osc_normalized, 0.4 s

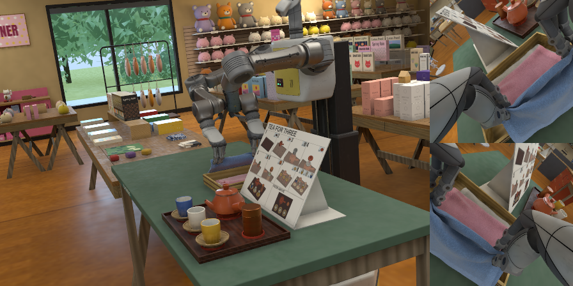R 531 95 101, 0 -15 -99, -9 99 -14, 4, tips 15 29 134, 24 48 134, 6 50 135, -11 51 132. L 360 94 99, -1 -14 -99, -10 -98 14, 3, tips 16 -35 134, 26 -52 135, 8 -55 137, -12 -52 132. Base. Camera 1191 1855 593, -34 -92 -21, -92 37 -11

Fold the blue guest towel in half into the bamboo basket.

[-0.001, 0.178, -0.062, -0.107, -0.006, 0.006, 1.00, 0.000, 0.000, 0.000, 0.000, 0.000, 0.000, 0.000, 0.000, 0.000, 0.000, 0.000, 0.000, 0.000, 0.181, -0.059, -0.112, 0.004, -0.006, 1.00, 0.000, 0.000, 0.000, 0.000, 0.000, 0.000, 0.000, 0.000, 0.000, 0.000, 0.000, 0.000, 0.000, 0.000, 0.000]
